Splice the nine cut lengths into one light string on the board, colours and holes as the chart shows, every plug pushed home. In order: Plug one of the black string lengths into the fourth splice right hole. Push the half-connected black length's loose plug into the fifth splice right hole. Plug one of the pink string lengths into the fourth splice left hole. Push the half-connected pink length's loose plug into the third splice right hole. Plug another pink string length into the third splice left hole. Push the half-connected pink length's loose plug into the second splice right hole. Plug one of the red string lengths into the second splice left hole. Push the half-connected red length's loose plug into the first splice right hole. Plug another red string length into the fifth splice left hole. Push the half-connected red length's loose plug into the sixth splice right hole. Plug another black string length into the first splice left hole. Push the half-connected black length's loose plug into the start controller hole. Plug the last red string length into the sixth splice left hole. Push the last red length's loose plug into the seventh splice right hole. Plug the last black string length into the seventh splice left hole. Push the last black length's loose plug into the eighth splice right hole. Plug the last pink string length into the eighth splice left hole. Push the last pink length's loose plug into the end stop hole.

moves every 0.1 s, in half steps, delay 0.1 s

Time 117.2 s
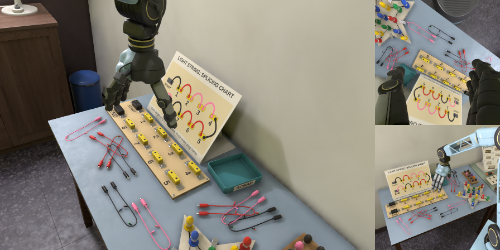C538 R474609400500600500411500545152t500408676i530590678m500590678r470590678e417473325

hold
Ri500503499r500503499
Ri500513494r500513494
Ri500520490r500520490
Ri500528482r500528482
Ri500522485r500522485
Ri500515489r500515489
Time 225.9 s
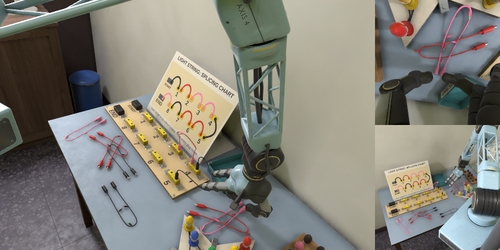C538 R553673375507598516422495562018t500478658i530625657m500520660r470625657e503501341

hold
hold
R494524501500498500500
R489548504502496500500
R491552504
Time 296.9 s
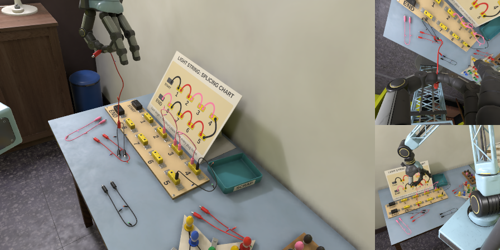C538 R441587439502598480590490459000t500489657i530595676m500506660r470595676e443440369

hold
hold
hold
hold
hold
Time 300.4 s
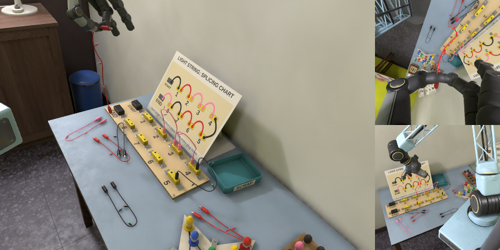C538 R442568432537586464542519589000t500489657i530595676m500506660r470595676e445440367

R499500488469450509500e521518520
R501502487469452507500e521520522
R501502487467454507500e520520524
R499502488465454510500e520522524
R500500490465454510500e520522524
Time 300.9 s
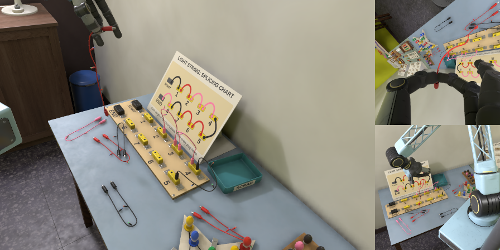C538 R442568429547578460497547588000t500489657i530595676m500506660r470595676e451445372

R502502489463456510500
R501502487461456510500
R499502488462458512500
R499500488462460512500e520526524
R501502487459460511500e516526527
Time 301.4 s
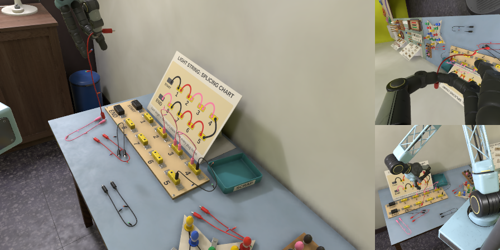C538 R442568426557570456458570557000t500489657i530595676m500506660r470595676e455451379

R502502489457460511500e485504528
R498502490458462513500e461486527
R497500488458464513500e462486524
R501500487456464514500e467492526
R504502489454466514500e467492526
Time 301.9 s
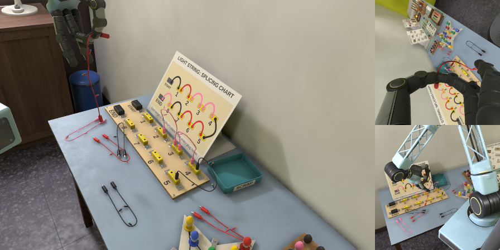C538 R443569422566559453436577507000t500489657i530595676m500506660r470595676e452452385

R500504490454468514500e461492529
R498512490454468516500e475504534
R500526490452470516500e481516545
R504544489452472516500e478526558
R500560492452474514500e485542571
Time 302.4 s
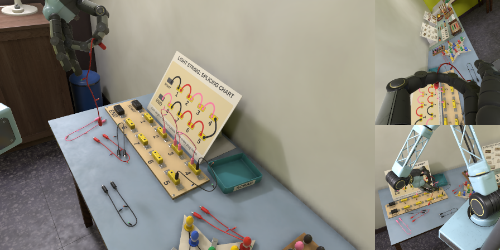C538 R444574419573546449432554451000t500489657i530595676m500506660r470595676e443454398

R496570493454474516500e504564577
R501580494452476516500e495568583
R503584493452478516500e466560587
R497584495452478516500e443556588
R496586493452480516500e435560586
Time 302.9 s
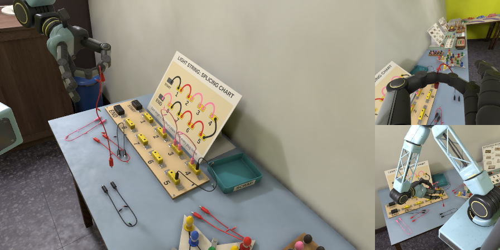C538 R444595417579533448441513420000t500489657i530595676m500506660r470595676e436471422

R501588494458484515500e457574577
R502586498466488513500e491588563
R503586503477492509500e509588551
R506584511487494507500e509586543
R509582521e508578535
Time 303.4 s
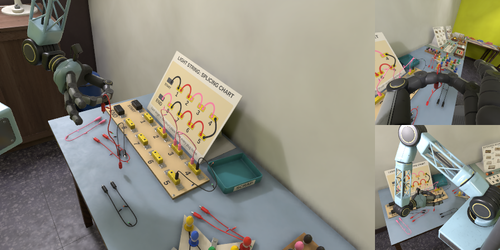C538 R444617417581526447449485415000t500489657i530595676m500506660r470595676e432490437

R513580530e506574529
R516574537e505568523
R521568542e504564520
R531560549e509552512
R540550555e510544508
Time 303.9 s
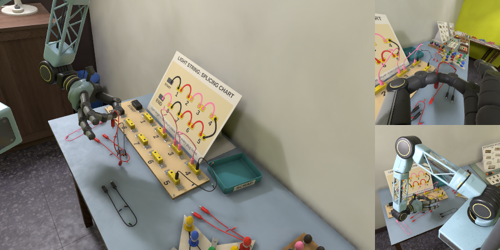C538 R449637426581526447450483415000t500489657i530595676m500506660r470595676e433511445

R552538560e513534503
R559530563e515528501
R563526566e518526498
R566526568e516528499
R566524568e509530502
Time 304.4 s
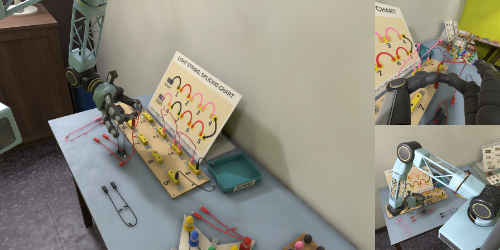C538 R464647444580526447449483415000t500489657i530595676m500506660r470595676e437522446

R564524568e509534502
R563522566e511538502
R563524564e511542502
R555528558
R545534546
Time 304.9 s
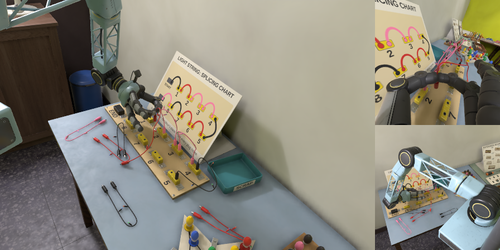C538 R481654461580526446449483416000t500489657i530595676m500506660r470595676e440532447

R531540532
R521544520
R508532510
R501512504
R500500500500498500500
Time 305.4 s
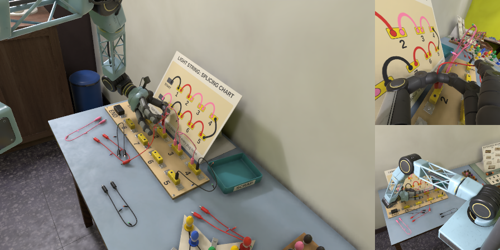C538 R487664468581526447450483415000t500489657i530595676m500506660r470595676e439545448

hold
hold
hold
hold
R493500504
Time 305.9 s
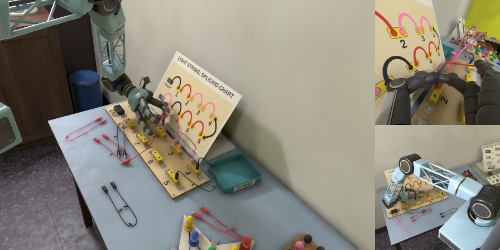C538 R487664468581526448450483415000t500489657i530595676m500506660r470595676e439545448

R486502509e497508503
R484504510
R489506506
R495504503
hold
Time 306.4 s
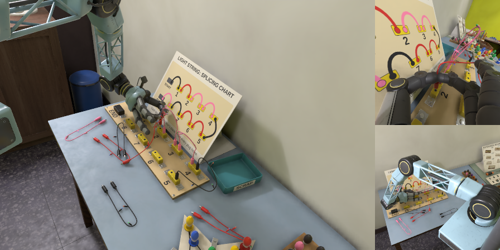C538 R484665470581526448450483415000t500489657i530595676m500506660r470595676e437547449

hold
R502500500
hold
hold
hold
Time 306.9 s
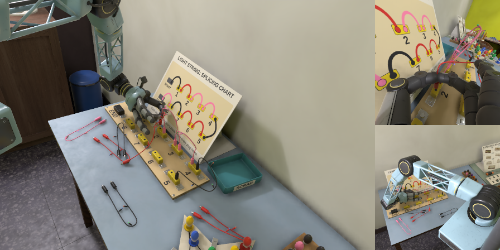C538 R484665470581526448450483415000t500489657i530595676m500506660r470595676e437547449

R502502500
R502506500
R502506498
R502504498
R503504497
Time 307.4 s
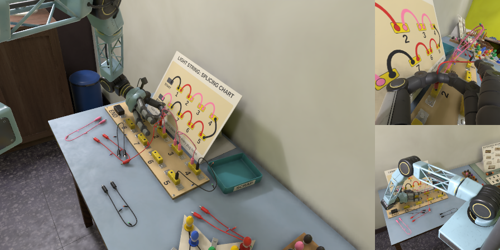C538 R485666470581526447450483415000t500489657i530595676m500506660r470595676e437548449

R503506497
R502506498
R500504498
R502504498
R502504498
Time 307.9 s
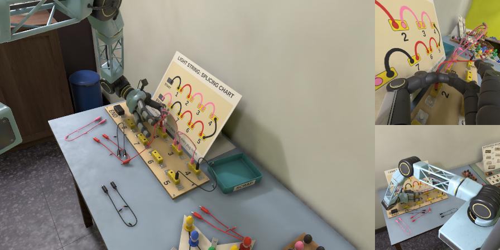C538 R485668469581526448450483415000t500489657i530595676m500506660r470595676e438549449

R502504498
R502506498
R500500500
hold
hold
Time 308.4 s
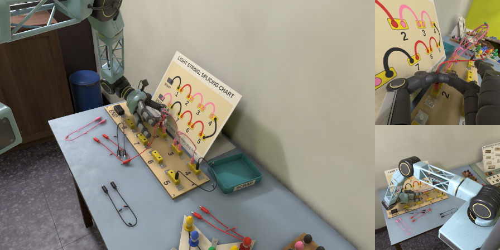C538 R486668469581526448450483415000t500489657i530595676m500506660r470595676e438549449

hold
hold
hold
R498500498
R494502499
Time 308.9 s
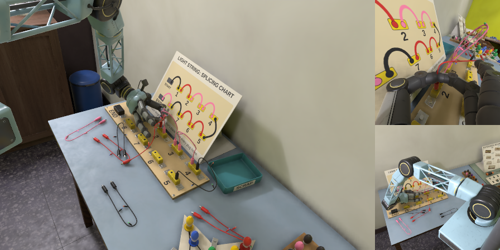C538 R485668469581526448450483415000t500489657i530595676m500506660r470595676e438549449

R491504498
R489504496
R489504496
R494508499
R498512500t500514490m500477483
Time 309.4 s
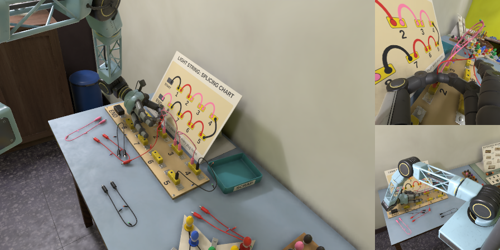C538 R483668468581526448450483415000t500489657i530595676m500506660r470595676e437549449

R500512498t500512492i500502499m500480486r500502499
R500514498t500510494i500504498m500483489r500504498
R502516498t500508496i500507497m500486492r500507497
R502518498t500506497i500509496m500488494r500509496
R502500500t500504499i500509495m500492497r500509495
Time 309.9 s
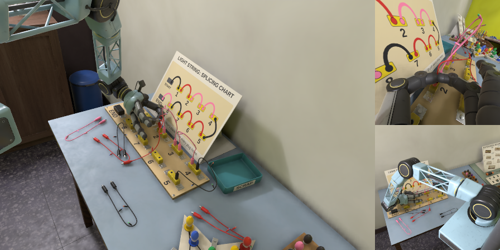C538 R483669469581526448450483415000t500490657i530600674m500506659r470600674e436550449

R502500498t500503499i500509495m500494498r500509495
Rt500502499i500509495m500494498r500509494
Ri500508495r500508495
Ri500506496r500506496
Ri500504497r500504497
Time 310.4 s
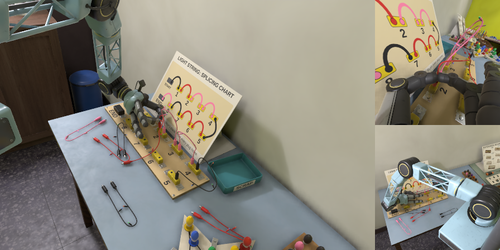C538 R483669469581526447450483415000t500489658i530613666m500507660r470613666e436549449

Rr500503498
hold
R503504497i500501499
R505502495
R505500495r500500499
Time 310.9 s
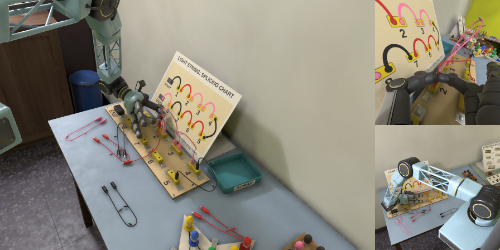C538 R483669468581526447450483415000t500489658i530616664m500506660r470617664e436549449

R505500497r500501499
R506502499r500500499
R504508499
R502510500
R502512500t500504498m500494497
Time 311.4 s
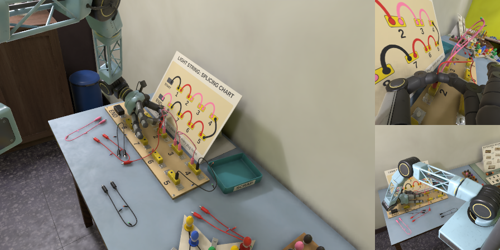C538 R484669468581526447450483415000t500488658i530616664m500507660r470616663e437549449

R502514500i500499500m500493496r500500501
R500514498t500505498i500499501r500499501
R500516498t500505497i500498501m500492495r500498502
R502512500i500498502m500491495r500497502
R500514498t500506497i500497502m500490495r500497502
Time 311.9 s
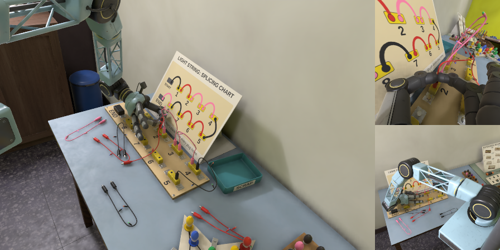C538 R484670468581526447450483415000t500489658i530615665m500507660r470615665e436551449

R500518498t500506497m500489494
R500500500i500498502r500498502
Rt500507496i500498501m500488493r500498502
Rt500505497m500491495
Rt500504498i500499500m500493497r500499500
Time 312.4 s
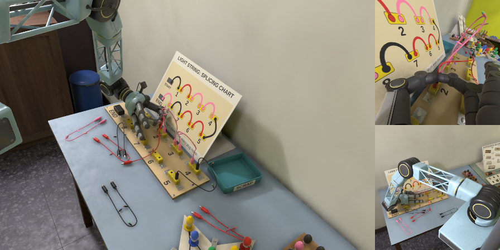C538 R484670468581527448450483415000t500489657i530612667m500506660r470612667e436550449

Rt500502499i500502499m500495498r500501499
Ri500504498r500503497
R500500500500500500500t500503498m500494497r500504497
Rt500504498m500493497r500502498
Rt500503498m500495497
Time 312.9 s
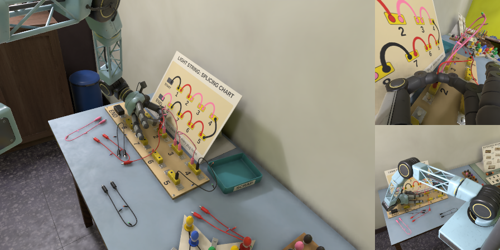C538 R484670468581527448450483415000t500489658i530615665m500507660r470614665e436550449

Ri500501499r500501499
R500500500r500502499
hold
Ri500501499
Ri500501499
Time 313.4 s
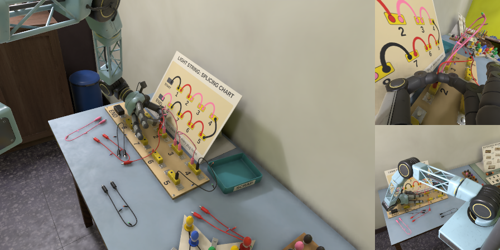C538 R484670468581527448450483415000t500489658i530616664m500507660r470616663e436550449

Ri500501499
Rt500500499i500503498m500498498r500502499
Rt500495499i500506496m500506499r500506496
Rt500490501i500507494m500511500r500507494
Rt500491500i500505495m500511500r500505495
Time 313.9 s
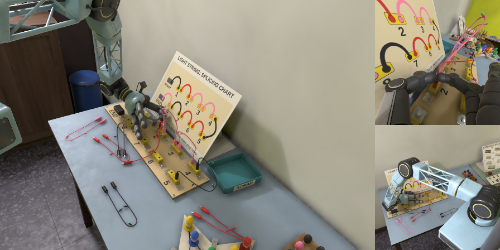C538 R484670468581527448450483415001t500486658i530621660m500510660r470621660e436550449

Ri500504496r500504497
hold
Ri500505496m500501500
Ri500505496r500502498
hold
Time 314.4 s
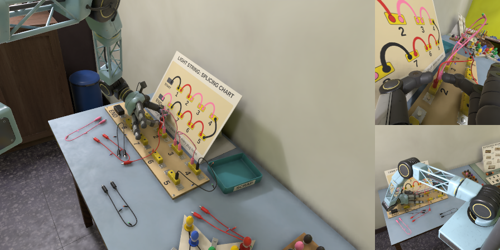C538 R484670468581527448450483415017t500478658i530623659m500519660r470625657e436550449

Ri500501499
R496498501i500501499
R489494504
R478482513502500502500
R468470521503500505500
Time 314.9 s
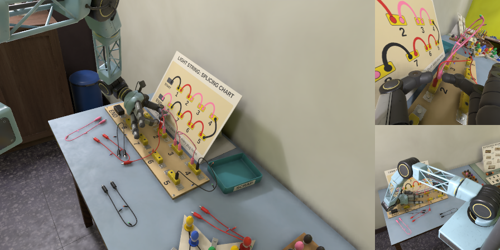C538 R482669469581527448450483415018t500478658i530623658m500519660r470625657e435550450

R457458528509500512500
R448450534513500522500e509422494
R444444536516500525500e519414486
R446446534516502525500
R466466522510502518500
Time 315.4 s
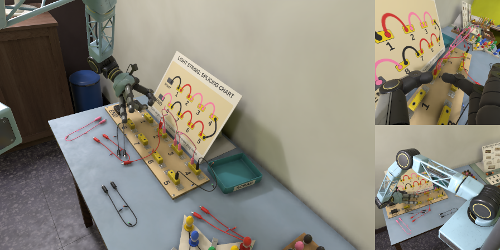C538 R469657478576545452454485413018t500478658i530623658m500519660r470625656e436533449

R488486509
hold
hold
hold
hold
